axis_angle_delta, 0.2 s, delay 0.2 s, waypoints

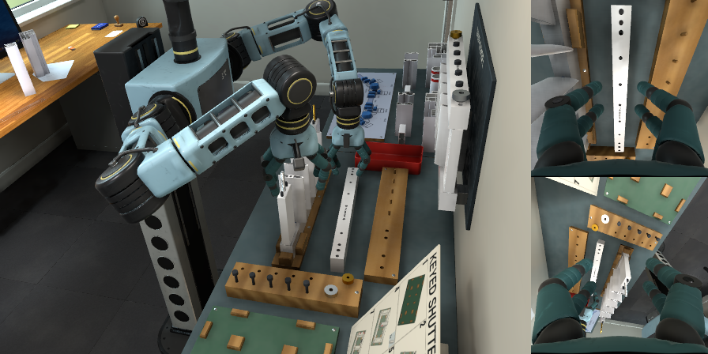R 398 -297 318, -6 16 -99, -93 -36 0, 69, tips 19 -43 131, 19 43 131, -19 43 131, -19 -43 131. L 437 68 113, 0 0 -100, 100 5 0, 45, tips 19 31 131, 19 -31 131, -19 -31 131, -19 31 131. Base. Camera 616 -1013 834, -30 77 -56, 95 30 -10

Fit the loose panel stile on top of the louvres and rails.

right position: 0.1 0.1 0.0; rotation: -0.30 0.43 -0.85 0.4; gripper: 7.1; thumb: 0.0 -0.1 -0.1; index: 0.0 0.0 0.0; middle: 0.0 0.0 0.0; ring: 0.0 0.0 -0.1
left position: 0.0 0.0 -3.0; rotation: -0.46 -0.86 0.20 0.4; gripper: 4.6; thumb: 0.0 0.0 0.0; index: 0.0 0.0 0.0; middle: 0.0 0.0 0.0; ring: 0.0 0.1 0.0
base: 0.0 0.0 0.0
